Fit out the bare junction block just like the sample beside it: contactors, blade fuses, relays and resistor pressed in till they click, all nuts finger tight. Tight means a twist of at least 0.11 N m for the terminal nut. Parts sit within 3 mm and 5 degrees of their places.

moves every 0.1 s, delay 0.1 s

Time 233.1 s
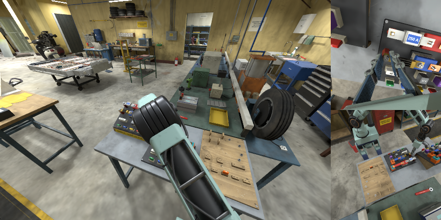C536 R479653378500600500599500513018e495545300

hold
hold
R501490500500495500500
R503481499500489500504
R510479496500476500500
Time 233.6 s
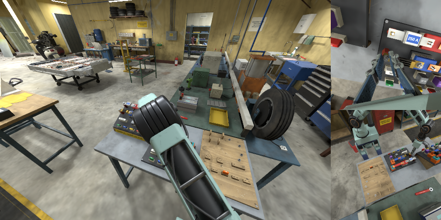C536 R480650378500600500598500518019e497543299

R518484492500463500500e516481494
R524490490500457500500
R527495489500455500500
R528499489499456499500
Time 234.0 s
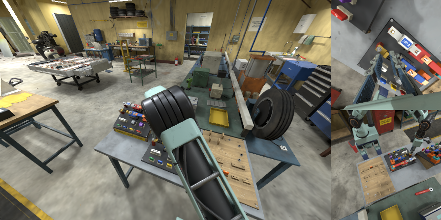C536 R488644374500600501574500567023e506534297

R528501489499457499500
R527504489500456500500
R525507489500457500500e520490499
R519511492500463500500e513496502
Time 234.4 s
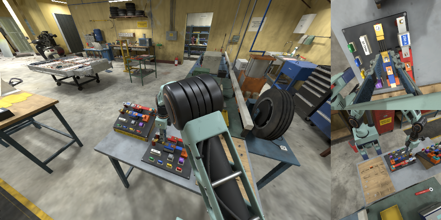C536 R498645370500600501526499597023e514530296

R510512496499473500500
R505508498500485500500
R501503499500495500500
hold
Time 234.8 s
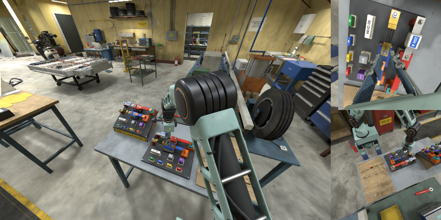C536 R504649368500600500483499599023e518529297

hold
hold
hold
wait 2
R500503500
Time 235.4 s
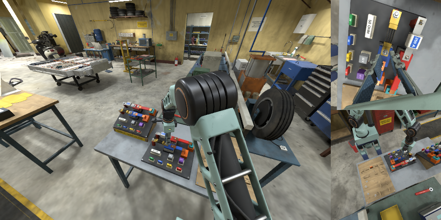C536 R504649368500600500483500599023e518529297

R500507500
R500509500
R500508500
R500505500
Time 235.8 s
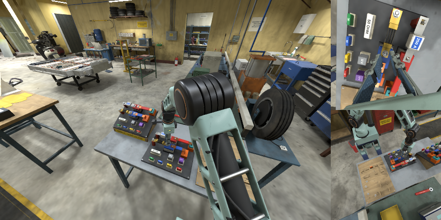C536 R504652368500600500483500599023e518530298

R500502500500500500477
hold
hold
hold
